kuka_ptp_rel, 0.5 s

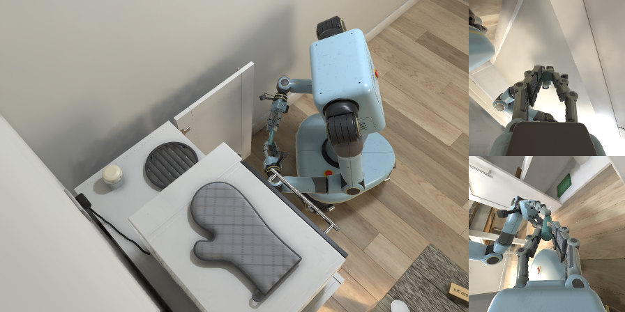R joints -5 -3 123 -110 79 -27, 350 -20 413, 22 93 -30, 45 -37 -81, 20. L joints 4 7 108 86 -82 56, 365 49 390, 9 -98 -18, 86 -2 50, 20. Torso joints 20. Camera 473 1041 2005, 3 -50 -87, -100 -3 -1

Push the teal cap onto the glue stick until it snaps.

R: PTP_REL {A1 0.06, A2 0.21, A3 -0.18, A4 0.31, A5 -0.10, A6 -0.10}
R: GRIP(56.0)
L: PTP_REL {A1 0.10, A2 0.44, A3 -0.11, A4 0.43, A5 0.12, A6 0.00}
L: GRIP(0.0)
